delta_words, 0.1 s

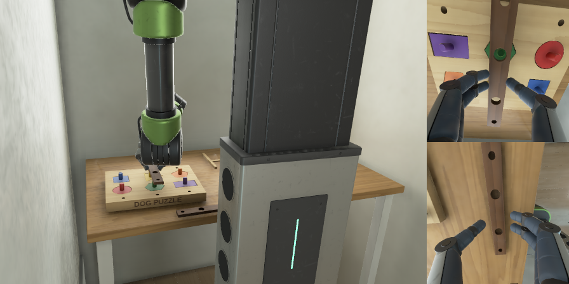R 409 508 1201, 0 100 0, 39 0 -92, 42, tips 0 -30 146, 12 29 147, -12 29 146. L -199 465 1136, 0 100 1, -96 0 -29, 28, tips 0 22 145, 12 -23 146, -12 -22 146. Base. Camera 563, 1 31 95, 100 -4 0

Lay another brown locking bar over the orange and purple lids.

R right 0 close 1t500501500i500500500m500500501 L left 1 down 5 tipaway 0 close 15t500493498i500505498m500506498 B500500500
